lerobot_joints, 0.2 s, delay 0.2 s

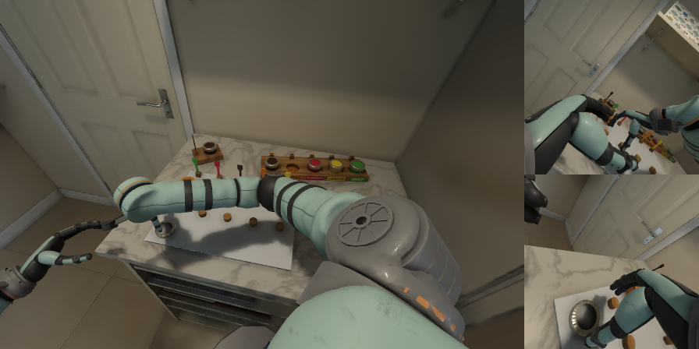R joints 50 33 -48 99 62 -122 123, 522 -144 82, 0 0 -100, 89 -45 0, 72, tips 12 -3 105, 17 82 106, 3 82 105. L joints 41 22 -29 64 143 -67 18, 510 2 148, -50 -87 -3, -87 50 0, 69, tips 13 1 104, 17 -80 105, 3 -80 106. Torso joints 332. Base. Head -48 41. Camera 74 -63 588, 48 -56 -68, -74 -67 4
{"right_j1.pos": 49.5, "right_j2.pos": 32.7, "right_j3.pos": -48.2, "right_j4.pos": 99.3, "right_j5.pos": 61.9, "right_j6.pos": -121.8, "right_j7.pos": 123.1, "right_grip.pos": 90, "right_thumb_x.pos": 12.3, "right_thumb_y.pos": -3.3, "right_thumb_z.pos": 104.6, "right_index_x.pos": 17.3, "right_index_y.pos": 81.7, "right_index_z.pos": 105.6, "right_middle_x.pos": 3.0, "right_middle_y.pos": 81.8, "right_middle_z.pos": 105.4, "left_j1.pos": 41.4, "left_j2.pos": 21.7, "left_j3.pos": -29.1, "left_j4.pos": 63.8, "left_j5.pos": 143.4, "left_j6.pos": -67.3, "left_j7.pos": 18.1, "left_grip.pos": 85, "left_thumb_x.pos": 12.9, "left_thumb_y.pos": 1.2, "left_thumb_z.pos": 104.3, "left_index_x.pos": 17.4, "left_index_y.pos": -80.2, "left_index_z.pos": 105.5, "left_middle_x.pos": 3.3, "left_middle_y.pos": -80.0, "left_middle_z.pos": 105.5, "t1.pos": 331.8, "forward.pos": 0.0, "left.pos": 0.0, "turn_left.pos": 0.0, "pan.pos": -47.9, "tilt.pos": 40.9}

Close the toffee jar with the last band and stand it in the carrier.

{"right_j1.pos": 47.9, "right_j2.pos": 32.6, "right_j3.pos": -50.2, "right_j4.pos": 97.3, "right_j5.pos": 57.2, "right_j6.pos": -116.1, "right_j7.pos": 120.7, "right_grip.pos": 90, "right_thumb_x.pos": 12.5, "right_thumb_y.pos": -3.5, "right_thumb_z.pos": 104.6, "right_index_x.pos": 17.8, "right_index_y.pos": 81.9, "right_index_z.pos": 105.6, "right_middle_x.pos": 3.0, "right_middle_y.pos": 82.0, "right_middle_z.pos": 105.4, "left_j1.pos": 41.4, "left_j2.pos": 21.7, "left_j3.pos": -29.1, "left_j4.pos": 63.8, "left_j5.pos": 143.4, "left_j6.pos": -67.3, "left_j7.pos": 18.1, "left_grip.pos": 85, "left_thumb_x.pos": 12.7, "left_thumb_y.pos": 1.8, "left_thumb_z.pos": 104.4, "left_index_x.pos": 17.3, "left_index_y.pos": -80.7, "left_index_z.pos": 105.4, "left_middle_x.pos": 3.3, "left_middle_y.pos": -80.0, "left_middle_z.pos": 105.6, "t1.pos": 331.8, "forward.pos": 0.0, "left.pos": -0.1, "turn_left.pos": 0.0, "pan.pos": -47.8, "tilt.pos": 40.9}
